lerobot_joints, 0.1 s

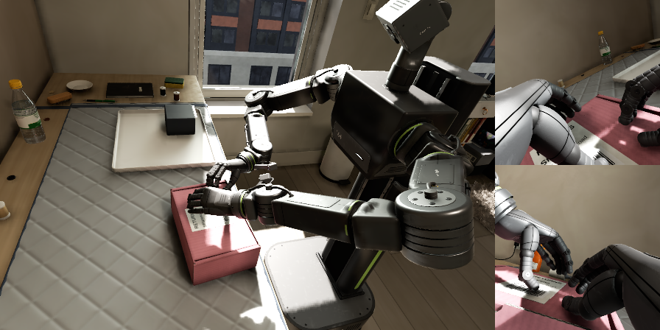R joints 53 38 -84 117 147 48 -61, 517 28 97, 52 64 -57, 73 0 68, 12, tips 14 28 104, 18 54 106, 4 53 105, -10 54 102, -23 55 92. L joints 106 45 -129 110 -3 -19 133, 560 76 104, 18 -52 -83, -90 26 -36, 65, tips 18 5 101, 17 -73 105, 3 -73 105, -10 -73 102, -23 -75 92. Torso joints 637. Base. Camera 672 596 644, -29 -74 -60, -95 27 13
{"right_j1.pos": 52.6, "right_j2.pos": 37.7, "right_j3.pos": -84.4, "right_j4.pos": 117.0, "right_j5.pos": 147.1, "right_j6.pos": 47.7, "right_j7.pos": -61.2, "right_grip.pos": 15, "right_thumb_x.pos": 14.1, "right_thumb_y.pos": 28.5, "right_thumb_z.pos": 104.4, "right_index_x.pos": 18.0, "right_index_y.pos": 53.5, "right_index_z.pos": 105.5, "right_middle_x.pos": 3.6, "right_middle_y.pos": 53.2, "right_middle_z.pos": 105.3, "right_ring_x.pos": -10.1, "right_ring_y.pos": 53.9, "right_ring_z.pos": 102.0, "right_little_x.pos": -23.4, "right_little_y.pos": 55.2, "right_little_z.pos": 92.0, "left_j1.pos": 105.9, "left_j2.pos": 44.8, "left_j3.pos": -129.4, "left_j4.pos": 110.5, "left_j5.pos": -2.8, "left_j6.pos": -19.2, "left_j7.pos": 132.6, "left_grip.pos": 80, "left_thumb_x.pos": 17.7, "left_thumb_y.pos": 4.6, "left_thumb_z.pos": 100.9, "left_index_x.pos": 17.2, "left_index_y.pos": -72.6, "left_index_z.pos": 105.5, "left_middle_x.pos": 3.4, "left_middle_y.pos": -72.5, "left_middle_z.pos": 105.4, "left_ring_x.pos": -10.4, "left_ring_y.pos": -72.9, "left_ring_z.pos": 102.2, "left_little_x.pos": -23.3, "left_little_y.pos": -74.6, "left_little_z.pos": 91.9, "t1.pos": 636.6, "forward.pos": 0.0, "left.pos": 0.0, "turn_left.pos": 0.0}

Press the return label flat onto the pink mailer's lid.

{"right_j1.pos": 52.5, "right_j2.pos": 37.5, "right_j3.pos": -84.5, "right_j4.pos": 116.5, "right_j5.pos": 147.0, "right_j6.pos": 47.5, "right_j7.pos": -61.1, "right_grip.pos": 28, "right_thumb_x.pos": 8.0, "right_thumb_y.pos": 18.9, "right_thumb_z.pos": 105.3, "right_index_x.pos": 18.0, "right_index_y.pos": 53.6, "right_index_z.pos": 105.5, "right_middle_x.pos": 3.6, "right_middle_y.pos": 52.8, "right_middle_z.pos": 104.9, "right_ring_x.pos": -10.1, "right_ring_y.pos": 53.6, "right_ring_z.pos": 102.0, "right_little_x.pos": -23.4, "right_little_y.pos": 55.1, "right_little_z.pos": 91.9, "left_j1.pos": 102.9, "left_j2.pos": 41.9, "left_j3.pos": -126.6, "left_j4.pos": 100.9, "left_j5.pos": -2.8, "left_j6.pos": -13.5, "left_j7.pos": 132.7, "left_grip.pos": 80, "left_thumb_x.pos": 14.9, "left_thumb_y.pos": 4.6, "left_thumb_z.pos": 101.2, "left_index_x.pos": 17.2, "left_index_y.pos": -72.8, "left_index_z.pos": 105.4, "left_middle_x.pos": 3.3, "left_middle_y.pos": -72.3, "left_middle_z.pos": 105.3, "left_ring_x.pos": -10.5, "left_ring_y.pos": -72.8, "left_ring_z.pos": 102.2, "left_little_x.pos": -23.3, "left_little_y.pos": -74.6, "left_little_z.pos": 92.2, "t1.pos": 636.1, "forward.pos": 0.2, "left.pos": -0.2, "turn_left.pos": 0.0}
